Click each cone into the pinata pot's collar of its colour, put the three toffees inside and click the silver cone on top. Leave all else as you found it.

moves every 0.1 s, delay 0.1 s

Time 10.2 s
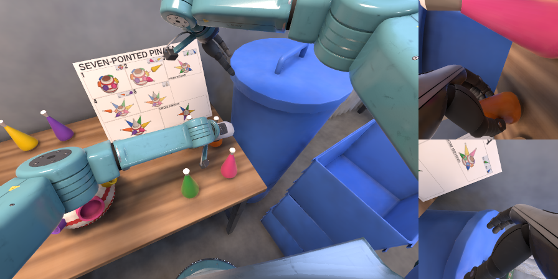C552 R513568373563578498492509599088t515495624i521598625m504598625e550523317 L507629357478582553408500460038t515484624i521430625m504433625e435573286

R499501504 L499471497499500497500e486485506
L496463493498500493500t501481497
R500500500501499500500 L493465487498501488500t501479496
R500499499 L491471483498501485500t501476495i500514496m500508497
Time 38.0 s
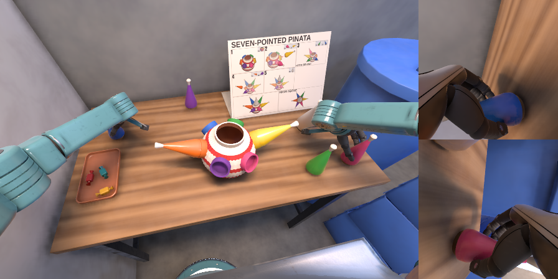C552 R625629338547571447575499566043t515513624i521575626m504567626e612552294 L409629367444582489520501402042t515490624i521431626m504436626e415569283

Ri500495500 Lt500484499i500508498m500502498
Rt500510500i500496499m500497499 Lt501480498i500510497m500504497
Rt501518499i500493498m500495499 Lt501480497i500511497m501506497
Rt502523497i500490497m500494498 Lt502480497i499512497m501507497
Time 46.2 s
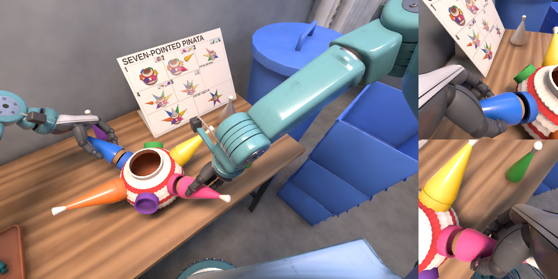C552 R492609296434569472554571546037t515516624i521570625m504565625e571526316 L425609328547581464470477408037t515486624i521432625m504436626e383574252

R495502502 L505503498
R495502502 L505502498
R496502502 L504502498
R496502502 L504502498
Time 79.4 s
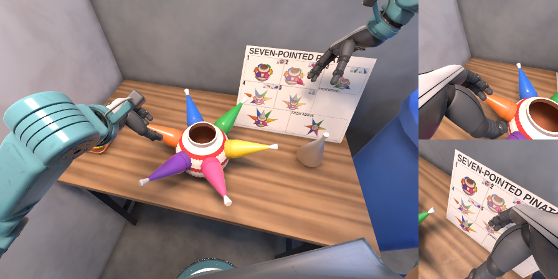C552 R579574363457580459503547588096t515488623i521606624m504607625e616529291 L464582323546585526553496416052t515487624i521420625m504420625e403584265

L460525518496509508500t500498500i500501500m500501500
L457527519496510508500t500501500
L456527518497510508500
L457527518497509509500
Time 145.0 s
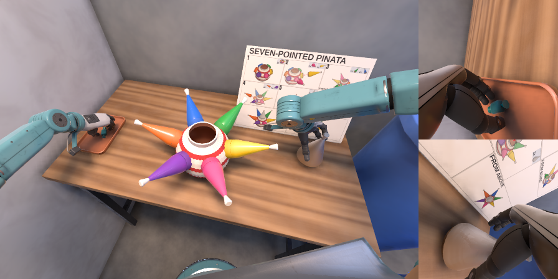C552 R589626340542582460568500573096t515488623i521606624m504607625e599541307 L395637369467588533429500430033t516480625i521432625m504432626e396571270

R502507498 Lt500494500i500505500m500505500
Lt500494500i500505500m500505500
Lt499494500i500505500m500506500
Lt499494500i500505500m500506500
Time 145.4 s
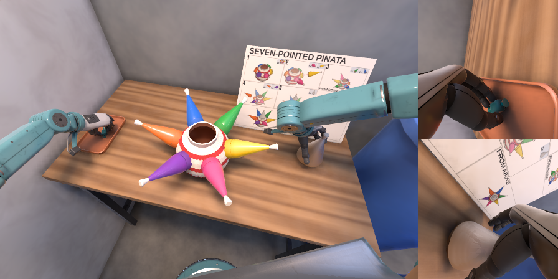C552 R590629339542582460568500573096t515488623i521606624m504607625e599543306 L395637369467588533429500430019t515472625i521438626m504439626e396571270

Lt500499500i500501500m500506500
Lt501492498i500504499m500502499
Lt502482494i499510496m500504497
Rt500510501i500490501m500494500 Lt502473490i499516494m500506496
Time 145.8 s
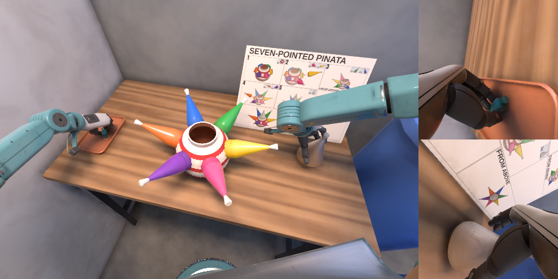C552 R590629339542582460568500573096t515488623i521606624m504607625e599543306 L395637369467588533429500430015t515470625i521439626m504442626e396571270

Lt502473490i499518493m500508496
Rt500508501m500494500 Li499519492
Rt500506500i500494500m500494500 Li498520491
Rt500506500i500493500m500494500 Lm501503499
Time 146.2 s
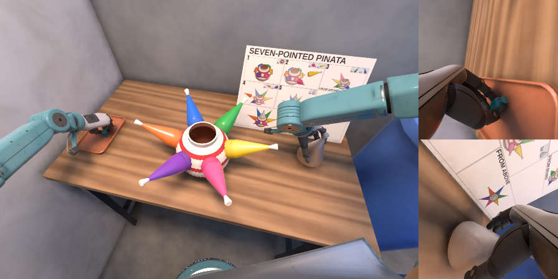C552 R590629339542582460568500573085t515498624i521596625m504600625e599543307 L395637369467588533429500430009t513467624i523439626m504446623e396571270

Rt500506500i500493500m500494500 Lt506476490
Rt500506500i500494500m500494500
Rt500506500i500494500m500495500
Rt500505500i500494500m500495500
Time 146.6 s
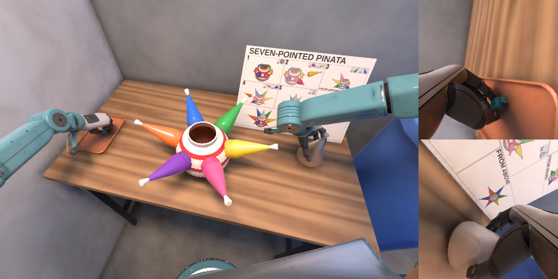C552 R590629339542582460568500573069t515505624i521587625m504592625e599543307 L395637369467588533429500430009t514466624i523439626m505446623e396571270

Rt499500500i500499500m500495500
Rm500495500
Rm500495500 Lt506476491i497521491m500502500
Rm500495500
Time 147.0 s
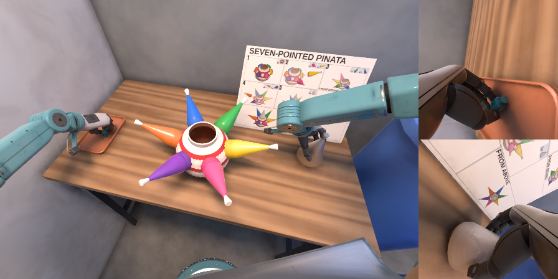C552 R590629339542582460568500573064t515506624i521586625m504585625e599543307 L395637369467588533429500430009t514467624i522439626m505446623e396571270

Rt501500500m500495500
Rm500495500
Rm500495500
Rt500501500m500495500 Li500522491m500499500
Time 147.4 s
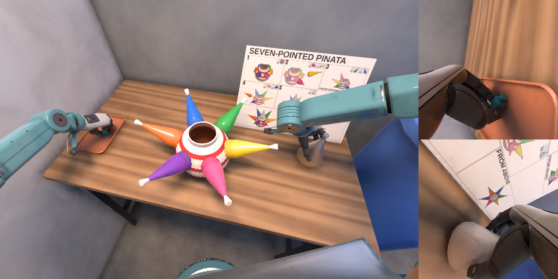C552 R590629339542582460568500573062t515505624i521586625m504580625e599543307 L395637369467588533429500430009t516467624i520439626m504447623e396571270

Rt500502500i500498500m500501500
Rt500512500i500493500m500498500
Rt501522499i500487500m500495499
Rt502529497i500482499m500491498
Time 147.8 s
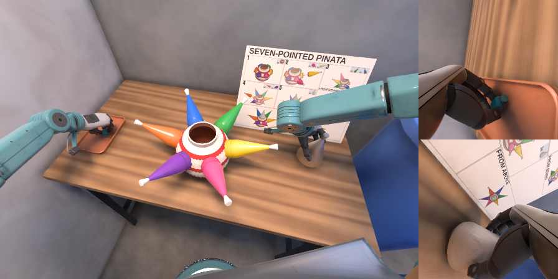C552 R590629339542582460568500573059t515507624i521584625m504579625e599543307 L395637369467588533429500430009t515467624i523439626m504446623e396571270

R500500501i500482498
Rt502528496i500481498m501490498
hold
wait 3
Li496523490m500500501
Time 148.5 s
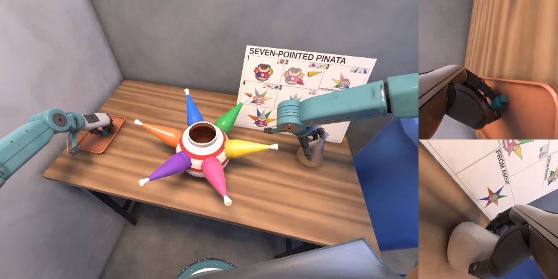C552 R590628340542582461568500573055t515509625i521582626m504577625e599543307 L395637369467588534429500430009t515467624i523439626m504446623e396571270

hold
Lt505478492i499520492m500499501
Lt501478492i504519493m500496502
Lt500477491i504523491
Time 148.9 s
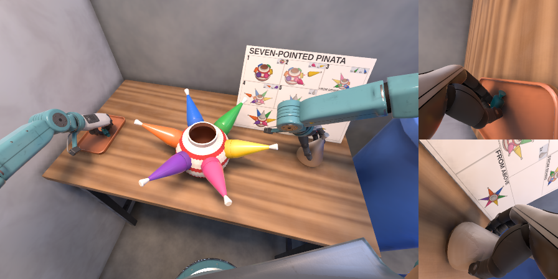C552 R590628340542582461568500573055t515509625i521582626m504577625e599543307 L395637369467588533429500430009t519467624i517438626m504448623e396571270

Lt499476491i502524490m500497502
Lm500499501
Lm500501500
Rt503527496i499482497m500491498
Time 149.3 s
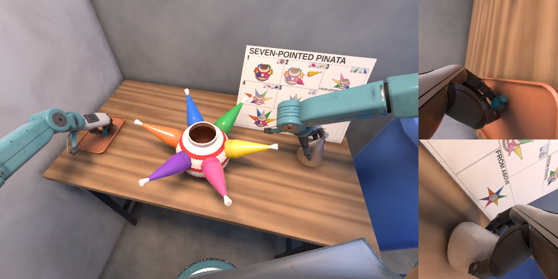C552 R590629340542582461568500573055t515509625i521582626m504577625e599543307 L395636369467588534429500430010t514466624i522438626m504445624e396571270

hold
Lt505477491
hold
R500496500 L500498500
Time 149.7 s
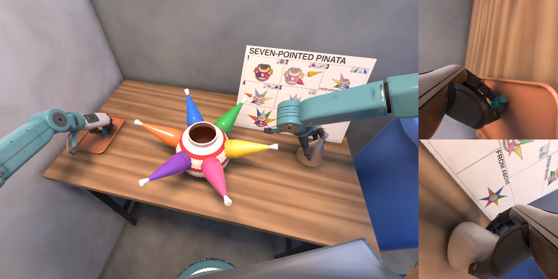C552 R590629340542582460568500573055t515509625i521582625m504577625e599543307 L395636369467588534429500430010t514466624i522439626m504445624e396571270

R500488500 L500490499
R498479500 L503478500t506479492i498522490m501500500
R495471500500498500500 L509466500t505484494i498519492m500498501
R489470501500495501500 L518462499500500499500e484481495
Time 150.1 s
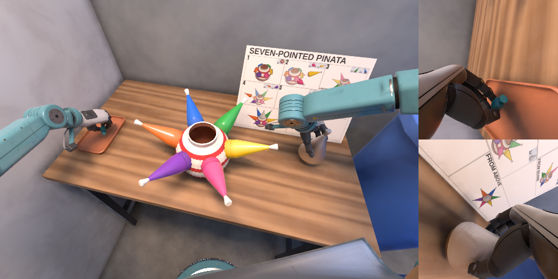C552 R589622340542582461568500573055t516509625i521582625m504577625e600540306 L396630369467588533429500430010t514466624i523439626m504445624e394569269

R483473503500491501500 L530464497500501498500
R478478504500489501500 L539468497500501497500t505482494i498519492
R475480504501488501500 L542470497499501497500
R475482503500487501500 L543470497499501497500t505483495i498519493
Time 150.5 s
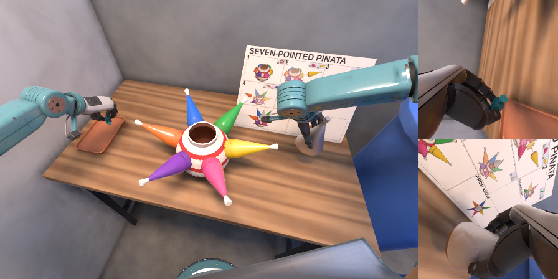C552 R582611341546583467557501582055t516509625i521582625m504577625e601534305 L410615368470589534428502430011t515467624i522439626m504444625e388563267

R476482503500487501500e492488504 L544472495498500497500
R476482504500487501500e491486504 L544474493497499496500
R475482504500488502500 L545476490496498494500t504482494i499518493
R475482504500488502500 L545478488495497493500t504481493i499519492
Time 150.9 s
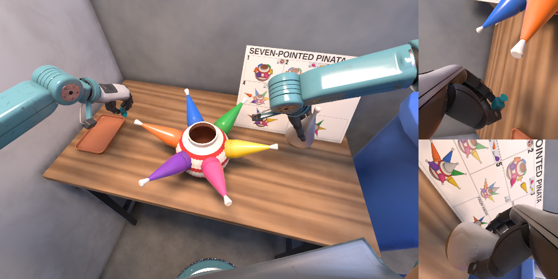C552 R571604343550584477540501591055t516509625i521582625m504577625e598529307 L428604365474592531429503430012t516468624i521439626m504444625e390560270

R476483504500488502500 L546482486493497493500t503482494i499518493
R476483504500487501500 L546485485492496492500t504480493i499520492m500501500
R476482504500487501500 L546487483491495491500t504481494i499519492
R476482503499488501500 L545488481490494490500e513497512
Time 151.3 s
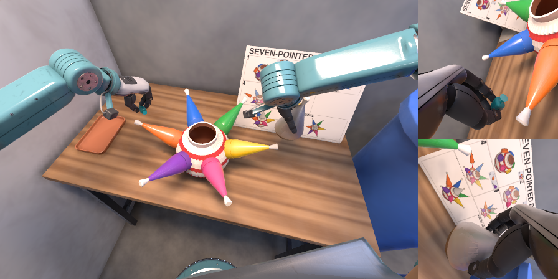C552 R561596345551585486523502597055t516509625i521582625m504577625e595525308 L448597358483597520433504425011t516468624i523439626m504444625e394559275

R476482503499488502500 L545490479490493489500t504479492i497521491e513498511
R476482504499487502500 L544492479490493488500t504481493i497519492m500499500
R476482504500487502500 L544493479490493488500t504478492i497520491
R476483503500488502500 L544494478490493488500t504476491i498522490m501500500
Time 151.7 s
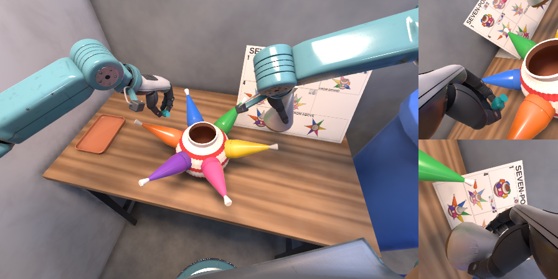C552 R549587347551586496502503600055t516509625i521582625m504577625e592520308 L470592348500600503443502418011t515468624i520439626m504444625e402559281

R476482504500488501500 L545494477490493487500t504479492i500521491
R476482504499487501500 L543498478490494487500t503476491i503522491
R477482504499487501500 L539506480492495488500t502475490i503523490
R477483504499488502500 L532515484494496491500
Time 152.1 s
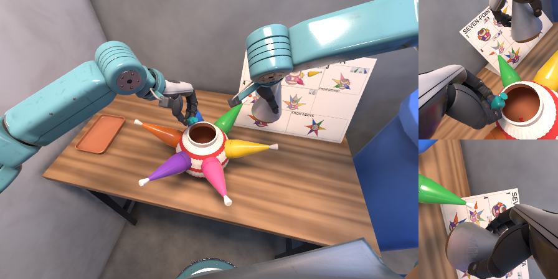C552 R540581349550587504486504599055t516509625i521582625m504577625e589517309 L487591339516598491450500413011t516467624i523439626m505444625e408562283

R479485503499489501500 L519523490497497495500t504482494i495520491m499499500
R482486503500491501500 L508524495t507485496i493518493m499498501
R486489502500492501500 L502519498
R491493501500495501500 L501512500t508483495i497518493
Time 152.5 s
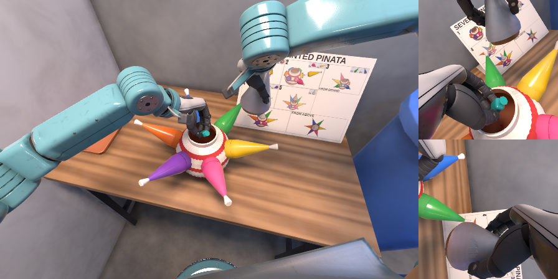C552 R532574350547587511471504596055t516509625i521582625m504577625e587513309 L495600335523597488454500411011t513468624i521439626m504444625e412569281

R496497501
R499499501500499500500
Lt503482494i501517493
hold
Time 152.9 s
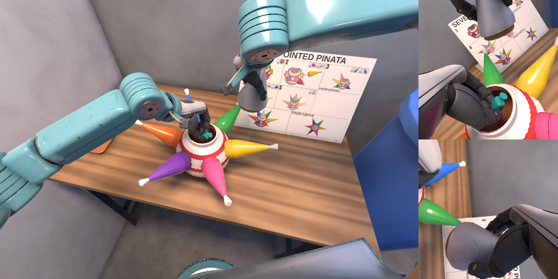C552 R530573351547588512467504594055t516509625i521582625m504577625e586513309 L495602335523597488453500411012t517468625i519439626m504443625e412570281

Lt501490497i500510497
L500499500t500499500i498501500m500501500
L499498500t501501500i498499500m500499500
L499496500t501502500i499499500m500498500
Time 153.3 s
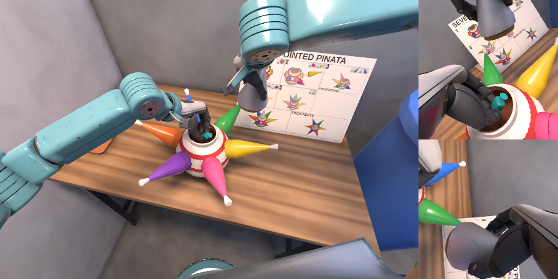C552 R530573351547588512467504594055t516509625i521582625m504577625e586513309 L495602335523597488453500411014t517469625i520438626m504443626e412570281

L498490500t501502500i499499500m500497500
Rt501527495m500492498 L497481501t500502500i499498500m500497500e497487505
R495501497500498500500 L489475497500499501500t499506500i500493499m500490500
R485501492501494499500 L475474489500496502500t498511499i501489499m500486499
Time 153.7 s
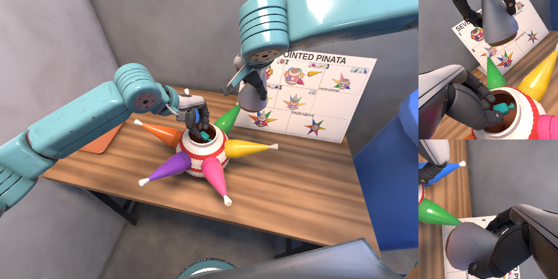C552 R530573351547588512467504594055t516509625i521582625m504577625e586513309 L493596335523597488454500411019t517472625i519436626m504439626e411568282

R473501487501490498500 L463478482501493502500t498515500i501485500m500484500
R463502483502486497500 L455484478501492503500t499517500i501484500m500482500
R459502481503484497500 L452489476501492503500t499517500i501483500m500482500
R457502479503483498500e469493505 L452490475501492503500t500517500i501483500m500482500
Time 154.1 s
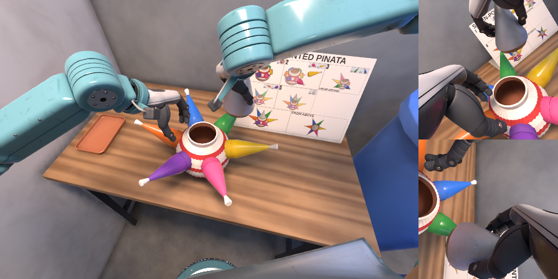C552 R518574345547586522452503588055t515509624i521582625m504577625e580512311 L477587328520598492463500407057t515489625i520418626m504418626e399564277

R457502479503483498500 L452491474501492504500t500513500i501487500m500486500
R457503480503483498500 L451491474500491504500
R464509483503485498500 L452491475500491504500
R476517488502490499500 L453491476500492504500
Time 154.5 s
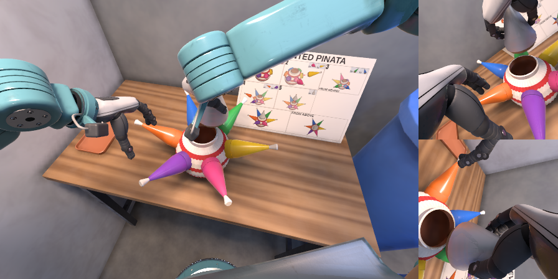C552 R499575338542583537432501573055t515510624i521582625m504577625e566510313 L457583317517599496475501403088t515505625i521402626m504402626e383560263

R487520493501495500500 L458492478500493503500e473482461
R495517497500498500500 L466494482499494502500
R499511500 L477496488499496502500
L489498494
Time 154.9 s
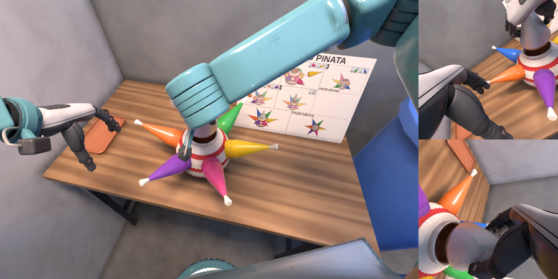C552 R494582335540582541427501568055t515509624i521582625m504577625e559514315 L440580309513599498485500401089t515505625i521402626m504401626e372554247

hold
L500500500500500500500
R500500500
hold
R500501500
R500503501
